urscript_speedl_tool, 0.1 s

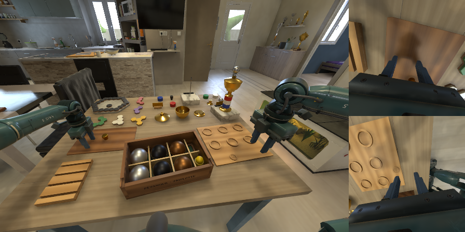R 309 335 298, 0 100 -1, 23 -1 -97, 38. L -440 465 433, 0 100 0, -11 0 99, 50. Base. Camera 487, 0 57 82, 100 0 0

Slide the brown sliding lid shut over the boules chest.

speedl(in_tool([0.000, 0.000, 0.000, 0.00, 0.00, 0.00]), a=5) # right
rq_move(168) # right
speedl(in_tool([-0.026, 0.042, -0.013, 0.00, 0.00, 0.00]), a=5) # left
rq_move(140) # left
set_base([0.000, 0.000, 0.00])
